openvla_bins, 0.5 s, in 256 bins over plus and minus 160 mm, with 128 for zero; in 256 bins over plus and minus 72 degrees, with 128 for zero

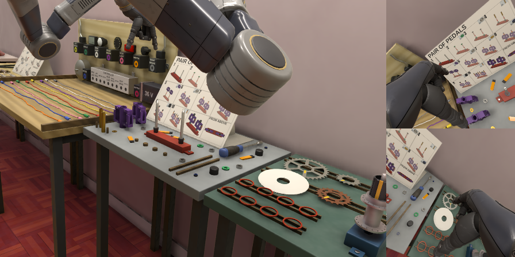R 100 -146 773, -9 95 30, 70 -15 70, 71, tips 15 -12 123, 16 104 124, 6 44 82, -10 40 75, -22 38 78. L -178 -289 1125, -9 95 30, -70 15 -70, 72, tips 15 12 123, 16 -105 124, 6 -44 74, -10 -40 66, -22 -39 60. Base. Camera 390, 9 -95 -30

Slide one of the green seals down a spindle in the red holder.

127 131 127 128 126 128 149 128 138 129 128 119 129 128 128 125 128 129 125 129 127 125 126 130 127 127 130 128 151 128 119 129 128 137 129 128 128 128 128 128 128 128 128 128 128 128 128
